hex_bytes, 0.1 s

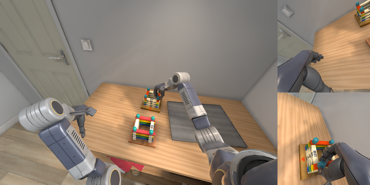R 140 502 554, 0 100 0, -58 0 82, 14, tips 15 33 124, 23 62 125, 5 61 125, -10 42 56, -22 42 51. L -243 423 289, 0 100 0, 13 0 -99, 96, tips 15 12 123, 21 -106 124, 4 -106 125, -13 -107 122, -28 -104 102. Base. Camera 626, 0 64 77, 100 0 0

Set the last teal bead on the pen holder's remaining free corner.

7FC7FF821800800800FFF800800800800800800800800800800800800800800800800800800800800800000800800800800800800800800800800800800800800800800800800
